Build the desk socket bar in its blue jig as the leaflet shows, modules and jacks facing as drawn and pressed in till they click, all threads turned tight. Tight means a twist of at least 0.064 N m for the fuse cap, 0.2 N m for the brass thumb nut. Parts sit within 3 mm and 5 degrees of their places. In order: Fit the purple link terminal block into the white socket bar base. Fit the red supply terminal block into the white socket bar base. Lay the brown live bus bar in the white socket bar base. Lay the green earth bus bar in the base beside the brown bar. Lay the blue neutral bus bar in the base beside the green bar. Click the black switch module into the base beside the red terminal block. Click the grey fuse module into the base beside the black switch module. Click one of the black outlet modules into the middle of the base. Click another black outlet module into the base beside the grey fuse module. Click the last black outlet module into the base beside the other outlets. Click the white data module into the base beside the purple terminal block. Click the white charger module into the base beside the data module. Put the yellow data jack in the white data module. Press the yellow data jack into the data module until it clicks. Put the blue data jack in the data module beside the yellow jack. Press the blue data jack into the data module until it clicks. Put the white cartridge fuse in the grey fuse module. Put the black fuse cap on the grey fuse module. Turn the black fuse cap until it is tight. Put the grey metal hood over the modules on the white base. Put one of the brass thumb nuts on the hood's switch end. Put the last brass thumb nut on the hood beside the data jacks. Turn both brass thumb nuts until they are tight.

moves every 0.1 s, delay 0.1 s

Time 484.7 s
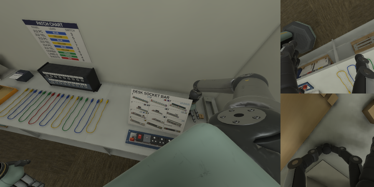C549 R597703369503600496559495419015t500482644i523596635m500514646r477595636e604575323 L369655260500600500429500571126t500576645i523426647m500426647r477426647e356548196 E470550

R499499499i500494505r500495504
Rt500519492i500494504
hold
hold
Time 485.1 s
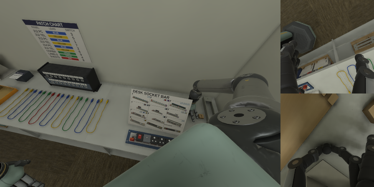C549 R597703369503600496559495419014t500482644i523589640m500514646r477589640e604575323 L369655260500600500429500571126t500576645i523426647m500426647r477426647e356548196 E470550

R500486499i500496502
R502474496500499500500
R511469484500494500500i500496502r500499501
R520470469500489500500i500495502
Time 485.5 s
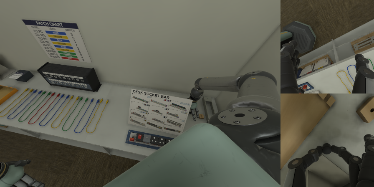C549 R598694366503600496562495422014t500482644i523585642m500514646r477589640e609567319 L369655259500600500429500571126t500576645i523426647m500426647r477426647e356548195 E470550

R527475455500484500500
R527480446500480500500i500495502
R516483441500477501500i500496502
R501485437500475501500
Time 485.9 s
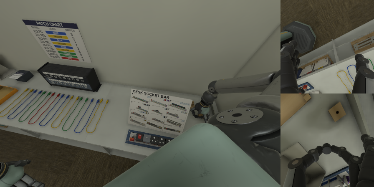C549 R608684342504600497585495447014t500482644i523579644m500514646r477587641e620551307 L369655260500600500429500571126t500576645i523426647m500426647r477426647e355548196 E470550

R483488439500475500500
R470492443500476500500
R463494445499477500500
R460494446500477500500e502498496
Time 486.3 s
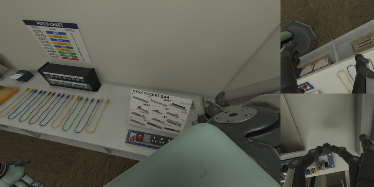C549 R597681320506600499597494476014t500482644i523578645m500514646r477587641e623542302 L369655260500600500429500571126t500576645i523426647m500426647r477426647e356548196 E470550

R454494454500475500500e500509501
R447495464500473501500
R441498478500472500500
R437500492500472500500
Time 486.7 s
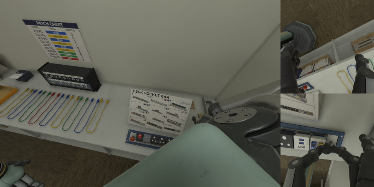C549 R570679305506600502598494521014t500482644i523578645m500514646r477587641e621549306 L369654260500600500429500571126t500576645i523426647m500426647r477426647e356548197 E470550

R435501504500473500500
R435501509500474500500
R435501510500474500500e453553538
R436501509500474499500
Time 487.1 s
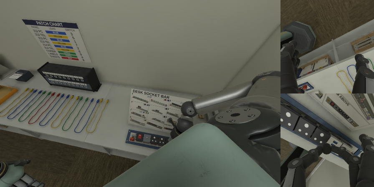C549 R546680308504600503584495553014t500482644i523578645m500514646r477587641e607572320 L369654260500600500429500571126t500576645i523426647m500426647r477426647e356548196 E470550

R435501510501474499500
R438501509501475500500e433526534
R442502508500476500500e432509534
R451504508500479500500e438499528
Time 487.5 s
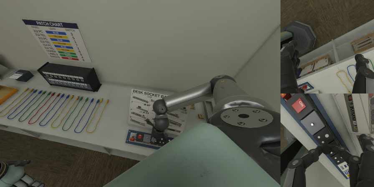C549 R516681313503600505555494583014t500482644i523578645m500514646r477587641e580585336 L369655260500600500429500571126t500576645i523426647m500426647r477426647e356548196 E470550

R469511504500487500500e459501515
R486515501500494500500
R497511500
hold
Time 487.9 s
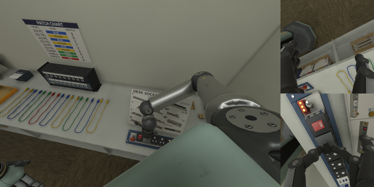C549 R509686314503600506547494588014t500482644i523578645m500514646r477587641e569586339 L370655259500600500429500571126t500576645i523426647m500426647r477426647e357548196 E470550

hold
R501499499
hold
R500500499500497500500
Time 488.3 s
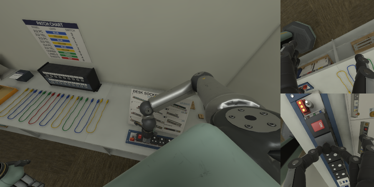C549 R509686314503600506547494588014t500482644i523578645m500514646r477587641e569586339 L369655260500600500429500571126t500576645i523426647m500426647r477426647e356548196 E470550

R500500499500494499500
R500501499500492499500
R500501499500492499500
R500503500500494499500
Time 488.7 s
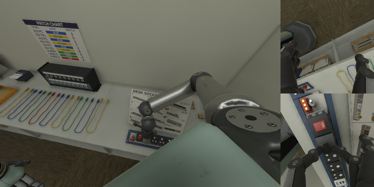C549 R509686314504600506538493592014t500482644i523578645m500514646r477587641e567586340 L369655260500600500429500571126t500576645i523426647m500426647r477426647e356548196 E470550

R500505500
R501505499
R502504499
R502503499
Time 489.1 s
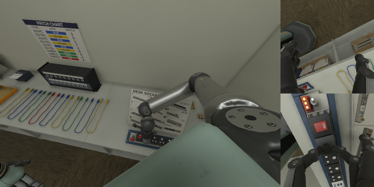C549 R509689314504600506535493593014t500482644i523578645m500514646r477587641e567587339 L370655260500600500429500571126t500576645i523426647m500426647r477426647e356548196 E470550

R501502499
hold
hold
hold
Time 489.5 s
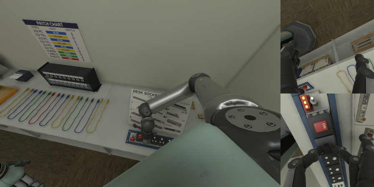C549 R509689314504600506536493593014t500482644i523578645m500514646r477587641e567587339 L369655260500600500429500571126t500576645i523426647m500426647r477426647e356548196 E470550

hold
hold
R502500500
hold
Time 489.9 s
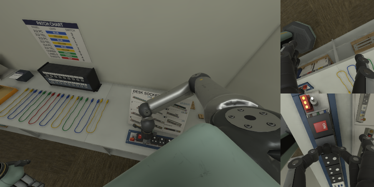C549 R509689314504600506536493593014t500482644i523578645m500514646r477587641e567587339 L369655260500600500429500571126t500576645i523426647m500426647r477426647e356548196 E470550

hold
hold
R501503499
R501506499
R501505499
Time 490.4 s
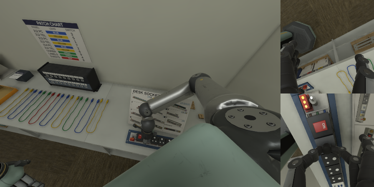C549 R509690314504600506535493593014t500482644i523578645m500514646r477587641e567588339 L369655260500600500429500571126t500576645i523426647m500426647r477426647e356548196 E470550

hold
hold
hold
hold
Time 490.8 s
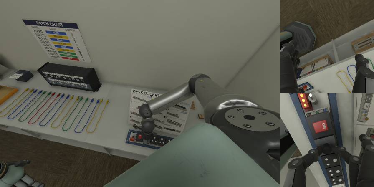C549 R509691314504600506535493593014t500482644i523578645m500514646r477587641e567588339 L369655260500600500429500571126t500576645i523426647m500426647r477426647e356548196 E470550

R501500500500508501500m500473487
R501501499501518502500t500517493m500476489
R501501499501533502500t500515494m500478491
R501500500500547501500t500514494m500479491
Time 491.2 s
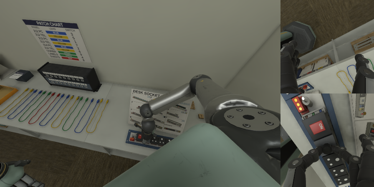C549 R509691314504600505567494574015t500482644i523578645m500515646r477587641e568589338 L369655260500600500429500571126t500576645i523426647m500426647r477426647e356548196 E470550

R501501500500554500500t500513495m500480492
R500501500500555500500
R501501500500554500500t500512495m500481492
R501501500500554501500
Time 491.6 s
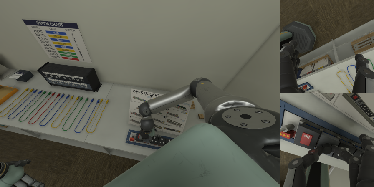C549 R509692314506600501599494512015t500482644i523578645m500515646r477587641e569592336 L369655260500600500429500571126t500576645i523426647m500426647r477426647e356548196 E470550

R501501499500554501500
R501501499500553500500
R500501499500555500500t500511496m500482493
R500501499500555501500e508502496
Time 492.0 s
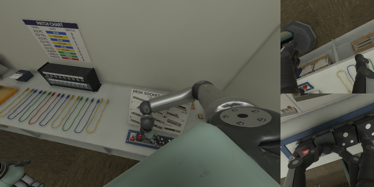C549 R509692313505600497576494436015t500482644i523578645m500515646r477587641e572595333 L369655260500600500429500571126t500576645i523426647m500426647r477426647e356548196 E470550

R500500500500554501500
R500500500500553500500
R500501499500554500500
R500501499500554500500
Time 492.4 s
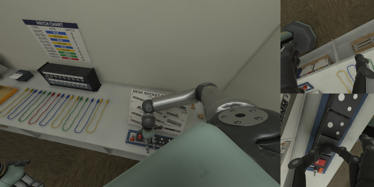C549 R509691314501600495505495400015t500482644i523578645m500515646r477587641e576596331 L369655260500600500429500571126t500576645i523426647m500426647r477426647e356548196 E470550

R500501500500554501500
R500501500500554501500
R500500499500554500500
R500501500500554500500
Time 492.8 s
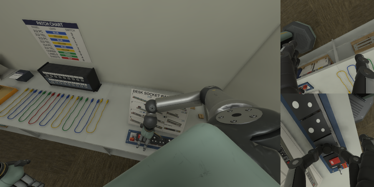C549 R509691314497600496431495428015t500482644i523578645m500515646r477587641e581598327 L369655260500600500429500571126t500576645i523426647m500426647r477426647e356548196 E470550

R500501500500554500500
R500500500500554500500
R500501500500555500500e503504494
R500501500500554500500
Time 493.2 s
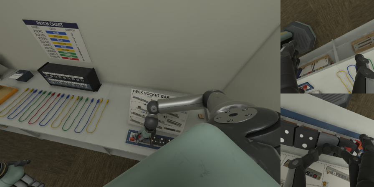C549 R509692314495600500401495512015t500482644i523578645m500515646r477587641e583600324 L369655260500600500429500571126t500576645i523426647m500426647r477426647e356548196 E470550

R500501500500554500500
R500501500500554501500
R500501500501555500500
R500501500500550500500
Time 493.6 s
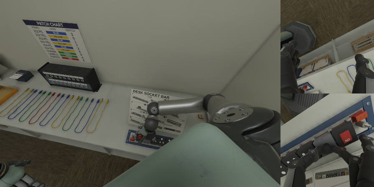C549 R509692314497600503432495573015t500482644i523578645m500515646r477587641e583604321 L369655260500600500429500571126t500576645i523426647m500426647r477426647e356548196 E470550

R500501500500532500500
hold
hold
hold
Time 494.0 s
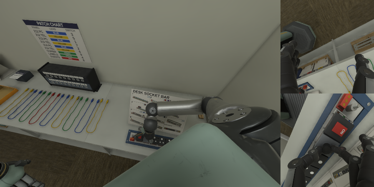C549 R509692314498600504456496590015t500482644i523578645m500515646r477587641e582605320 L369655260500600500429500571126t500576645i523426647m500426647r477426647e356548196 E470550

R501500500500500500500
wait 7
R500500500500498500500t500509497m500488495
R500500500501496501500t500503499m500496499r500501500e499495505
R500499500501494501500t500499500m500501500
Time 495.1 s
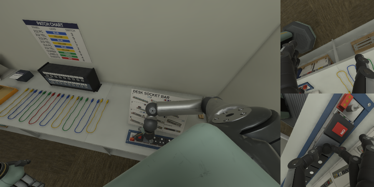C549 R509692314498600504453495588016t500481644i523578645m500515646r477587641e582604321 L369655260500600500429500571126t500576645i523426647m500426647r477426647e356548196 E470550

R500497500500490500500e499493507
R500493500500473500500t500499500m500501500
R501490499500454500500m500501500r500499501
R501493499500446500500t500498500m500503500
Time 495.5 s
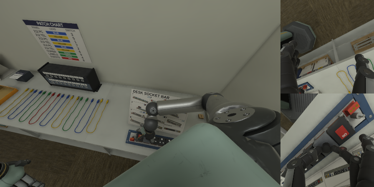C549 R509689314496600503416495554020t500479645i523578645m500517647r477588641e583601323 L369655260500600500429500571126t500576645i523426647m500426647r477426647e356548196 E470550

R501497499500444500500
R501499499500444500500i500511494m500504500r500507495
R501500499500444500500t500499500i500514492r500507495e498492508
R501500499500445500500i500514492r500512491
